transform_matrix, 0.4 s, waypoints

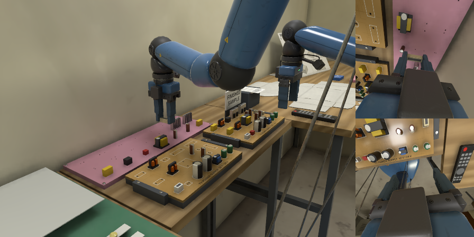R 231 -250 93, 0 0 -100, 0 -100 0, 94. L 530 43 63, 1 0 -100, 100 0 1, 39. Camera -67 723 382, 59 -74 -34, -79 -61 -4
right matrix: 1.000 0.000 -0.001 0.231 0.000 -1.000 0.000 -0.250 -0.001 0.000 -1.000 0.093; gripper: 0.094
left matrix: -0.004 1.000 0.006 0.530 1.000 0.004 -0.003 0.043 -0.003 0.006 -1.000 0.063; gripper: 0.039

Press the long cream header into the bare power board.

right matrix: 1.000 0.000 -0.001 0.230 0.000 -1.000 0.000 -0.251 -0.001 0.000 -1.000 0.093
left matrix: -0.003 1.000 0.000 0.421 1.000 0.003 0.004 0.047 0.004 0.000 -1.000 0.079; gripper: 0.029
